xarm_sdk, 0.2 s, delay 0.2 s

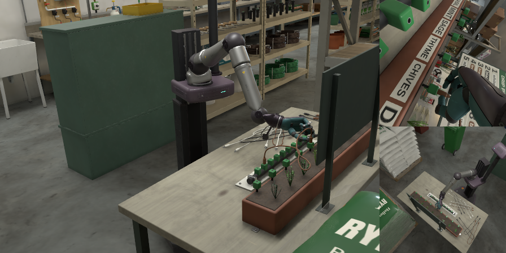R 769 157 147, 95 6 -30, -6 100 2, 8, tips 17 31 106, 18 64 108, 7 44 72, -10 41 62, -22 40 57. Base. Camera 1933 -892 845, -85 37 -38, 42 91 -6
arm.set_servo_cartesian([768.6, 157.0, 146.6, 176.0, 72.7, 179.6])
arm.set_gripper_position(75)
arm.move_thumb(17.0, 30.5, 106.0)
arm.move_index(17.6, 64.1, 108.1)
arm.move_middle(6.6, 43.8, 71.6)
arm.move_ring(-10.0, 41.1, 62.3)
arm.move_little(-21.9, 39.6, 56.6)
base.move(0.0, 0.0, 0.0)

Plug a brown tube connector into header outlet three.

arm.set_servo_cartesian([725.6, 154.9, 183.5, 175.8, 72.7, 179.4])
arm.set_gripper_position(77)
arm.move_thumb(17.3, 30.0, 106.1)
arm.move_index(17.7, 64.2, 107.6)
arm.move_middle(6.6, 43.7, 73.3)
arm.move_ring(-9.9, 41.2, 65.2)
arm.move_little(-21.6, 39.5, 58.3)
